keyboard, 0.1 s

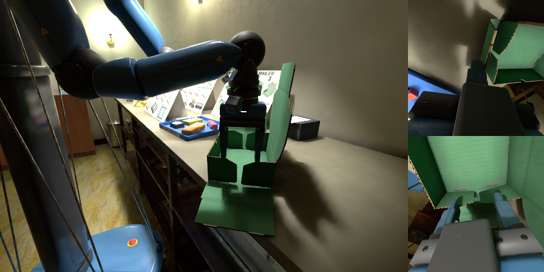R 85 190 433, 1 100 0, 98 -1 -19, 66. L 159 166 734, -7 95 -29, -22 -30 -93, 0. Base. Camera 272, 0 32 95, 100 0 0

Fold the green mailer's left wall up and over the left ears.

L> a3 r4 s12 i4 l1
